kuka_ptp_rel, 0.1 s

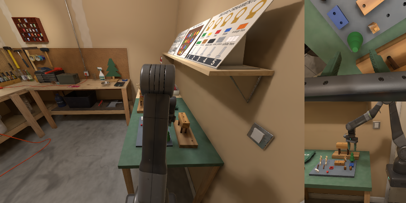R joints 8 30 90 0 60 111, 506 -133 156, 0 0 -100, 87 -49 0, 60. Torso joints 483. Base. Camera -77 -2 693, 88 -2 -47, -2 -100 0

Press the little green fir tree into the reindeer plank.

PTP_REL {A1 0.04, A2 0.62, A3 0.45, A4 0.00, A5 -1.07, A6 -0.04}
